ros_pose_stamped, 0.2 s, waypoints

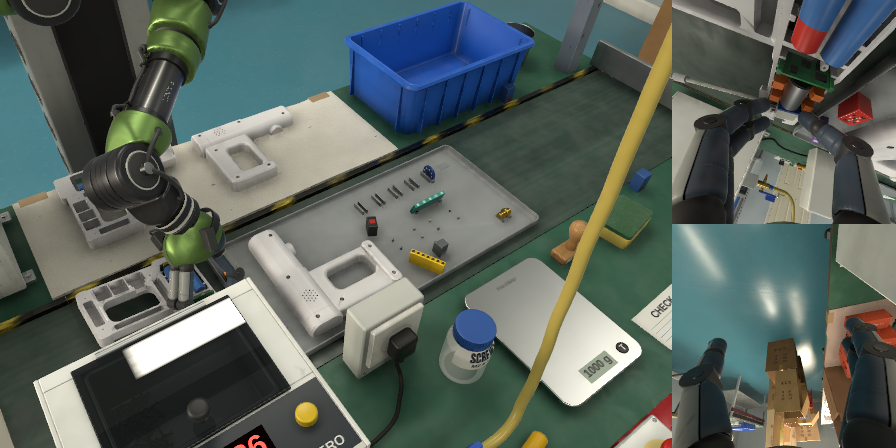R -4 -462 993, -4 -30 -95, 99 -14 0, 126, tips 0 -75 146, 12 74 147, -12 74 147. L 555 -59 789, 54 -9 -84, -25 93 -26, 30, tips 0 24 145, 12 -23 147, -12 -22 146. Base. Camera 1018 -201 1469, -55 41 -72, 57 82 4
right_pose: {position: {x: -0.0041, y: -0.4617, z: 0.9935}, orientation: {x: 0.745, y: 0.649, z: -0.116, w: 0.103}}
right_gripper: {position: 0.1261}
right_thumb: {thumb_x: 0.0000, thumb_y: -0.0749, thumb_z: 0.1456}
right_index: {index_x: 0.0115, index_y: 0.0737, index_z: 0.1467}
right_middle: {middle_x: -0.0115, middle_y: 0.0737, middle_z: 0.1467}
left_pose: {position: {x: 0.5552, y: -0.0595, z: 0.7893}, orientation: {x: -0.158, y: 0.945, z: -0.091, w: 0.271}}
left_gripper: {position: 0.0299}
left_thumb: {thumb_x: 0.0000, thumb_y: 0.0244, thumb_z: 0.1454}
left_index: {index_x: 0.0115, index_y: -0.0230, index_z: 0.1468}
left_middle: {middle_x: -0.0115, middle_y: -0.0222, middle_z: 0.1464}
base: {forward: 0.0000, left: 0.0000, turn_left: 0.000}

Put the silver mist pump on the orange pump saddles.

right_pose: {position: {x: -0.0042, y: -0.4616, z: 0.9936}, orientation: {x: 0.744, y: 0.649, z: -0.117, w: 0.103}}
left_pose: {position: {x: 0.5553, y: -0.0609, z: 0.7985}, orientation: {x: -0.158, y: 0.945, z: -0.090, w: 0.271}}
left_gripper: {position: 0.0337}
left_thumb: {thumb_x: 0.0000, thumb_y: 0.0283, thumb_z: 0.1462}
left_index: {index_x: 0.0115, index_y: -0.0228, index_z: 0.1468}
left_middle: {middle_x: -0.0115, middle_y: -0.0218, middle_z: 0.1466}
